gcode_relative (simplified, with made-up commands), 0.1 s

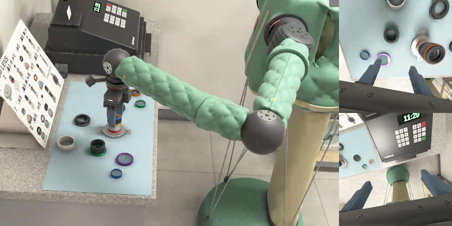R 636 -87 471, 0 0 -100, 0 -100 0, 110. L 646 481 143, 1 -1 -100, -23 -97 0, 63. Camera 500 1866 1214, -2 -80 -60, -100 -4 8

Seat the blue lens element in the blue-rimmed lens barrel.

T1 G91 G1 X0.4 Y-0.2 Z-0.1
T2 G91 G1 X-3.1 Y19.9 Z-13.7 A-0.2 B0.0 C5.8 S62.7
